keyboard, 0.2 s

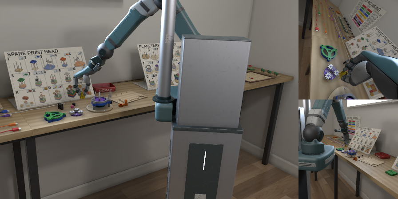R -304 452 1362, 0 100 0, -97 0 24, 7, tips 15 34 124, 24 58 125, 6 56 125. Base. Camera 558, 1 33 94, 100 -4 0

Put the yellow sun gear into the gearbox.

> d25 r18 w25 e3 x7
